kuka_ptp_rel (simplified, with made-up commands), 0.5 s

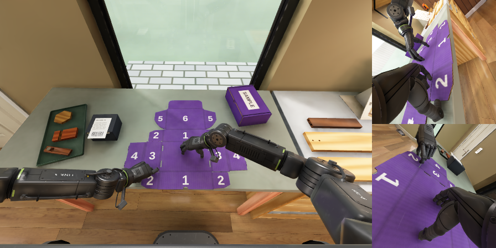R joints 42 31 -72 89 67 -46 -29, 457 -26 874, 1 1 -100, 25 97 1, 71, tips 13 -4 104, 18 81 105, 3 79 104, -10 81 102, -23 79 90. L joints 57 60 -116 117 -17 -25 63, 362 160 862, 25 0 -97, -49 86 -13, 30, tips 9 -9 91, 13 -68 91, 5 -37 63, -8 -34 55, -18 -33 50. Torso joints 857. Base. Head 0 52. Camera 124 3 1520, 62 0 -79, 0 -100 0

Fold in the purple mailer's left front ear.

R: PTP_REL {A1 -0.04, A2 0.10, A3 0.02, A4 0.09, A5 0.02, A6 0.04, A7 -0.03}
R: GRIP(69.8)
R: SET_thumb({thumb_x 0.5, thumb_y 2.0, thumb_z 0.8})
R: SET_middle({middle_x -0.4, middle_y 2.0, middle_z 0.2})
L: PTP_REL {A1 -1.22, A2 2.49, A3 2.76, A4 1.21, A5 -1.97, A6 3.70, A7 2.20}
L: GRIP(16.3)
L: SET_thumb({thumb_x 2.4, thumb_y -0.6, thumb_z -0.4})
